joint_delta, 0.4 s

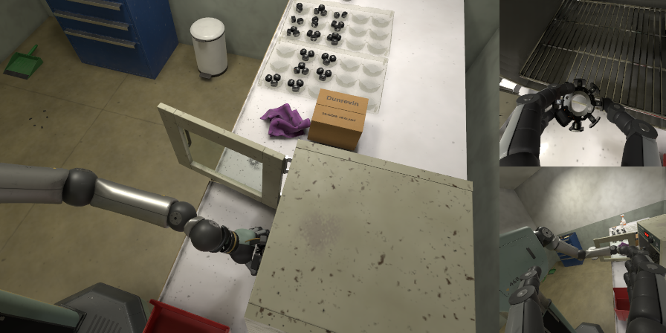R joints 52 52 -27 106 -64 56 165, 451 -105 602, -29 96 -7, 93 26 -27, 126, tips 0 -75 145, 23 74 147, 0 74 147, -23 74 147. L joints 17 31 -9 78 -19 -52 132, 692 447 142, 62 23 -75, 23 -97 -10, 71, tips 0 38 145, 23 -20 144, 0 -51 147, -23 -45 146. Torso joints 886. Camera 745 178 1084, -18 49 -86, 95 31 -2

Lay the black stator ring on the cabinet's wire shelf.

R497501503504502500501500 L663453424267549577442485t500468490i500500500m500535495r500526496
